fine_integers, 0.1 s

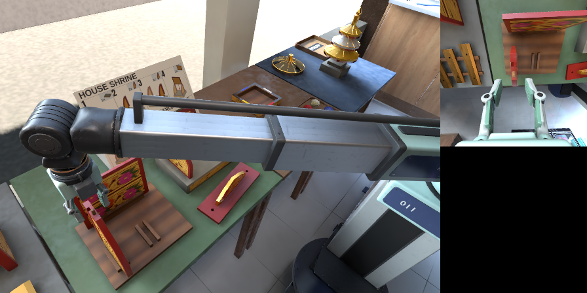R 717 -566 246, 0 0 -100, -100 1 0, 45. Base. Camera 774 -180 772, -54 -45 -71, -70 71 9
71711,-56557,24576,22152,-22268,-20,4462,0,0,0

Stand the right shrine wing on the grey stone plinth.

71666,-56647,21493,22155,-22261,-20,4464,-16,1,0
